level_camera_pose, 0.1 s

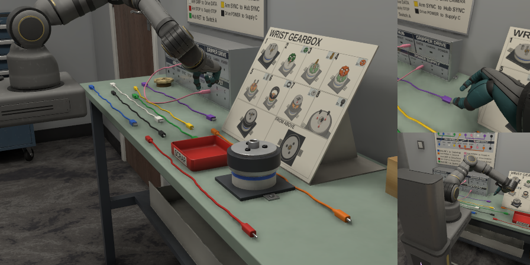R 5 307 1425, -17 82 55, 92 -7 39, 10, tips 12 23 105, 13 56 105, 6 36 62. Base. Camera 1224, -1 30 96, 100 4 0
R501577606483582555592493539010t500500500i500500500m500500500 B500500500

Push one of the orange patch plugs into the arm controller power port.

R506580593483582555592493538010
